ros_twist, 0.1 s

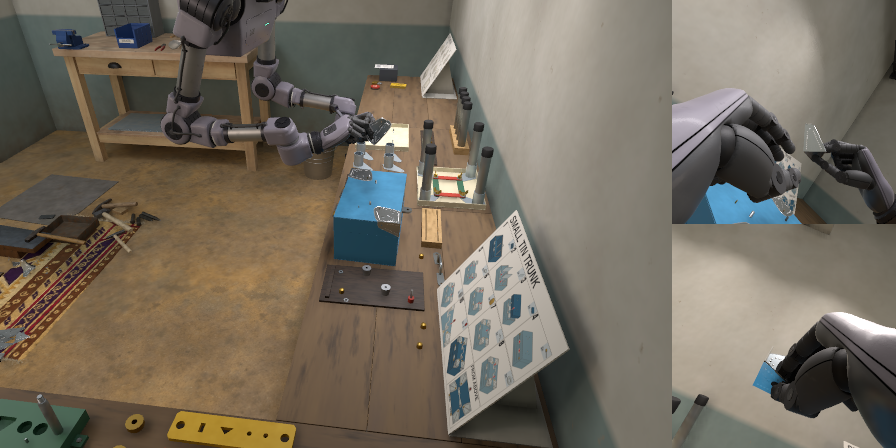R 423 -101 1111, 84 38 -39, 41 4 91, 0, tips 15 41 123, 21 51 125, 5 51 124, -12 43 56, -28 41 50. L 369 49 1073, 0 -100 5, -90 -2 -44, 16, tips 15 -31 124, 22 -63 125, 5 -63 125, -11 -40 66, -27 -38 60. Base. Camera 605 -1330 1623, -18 82 -55, 98 22 0

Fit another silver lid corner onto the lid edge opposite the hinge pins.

right_twist: {linear: {x: -0.018, y: 0.008, z: -0.026}, angular: {x: 0.86, y: 0.46, z: 0.31}}
right_gripper: {position: 0.000}
right_thumb: {thumb_x: 0.000, thumb_y: 0.000, thumb_z: 0.000}
right_index: {index_x: 0.000, index_y: 0.000, index_z: 0.000}
right_middle: {middle_x: 0.000, middle_y: 0.000, middle_z: 0.000}
right_ring: {ring_x: 0.000, ring_y: 0.000, ring_z: 0.000}
right_little: {little_x: 0.000, little_y: 0.000, little_z: 0.000}
left_twist: {linear: {x: 0.002, y: 0.004, z: -0.007}, angular: {x: 0.00, y: 0.00, z: 0.00}}
left_gripper: {position: 0.016}
left_thumb: {thumb_x: 0.000, thumb_y: 0.000, thumb_z: 0.000}
left_index: {index_x: 0.000, index_y: 0.000, index_z: 0.000}
left_middle: {middle_x: 0.000, middle_y: 0.000, middle_z: 0.000}
left_ring: {ring_x: 0.000, ring_y: 0.000, ring_z: 0.000}
left_little: {little_x: 0.000, little_y: 0.000, little_z: 0.000}
cmd_vel: {linear: {x: 0.000, y: 0.000}, angular: {z: 0.00}}
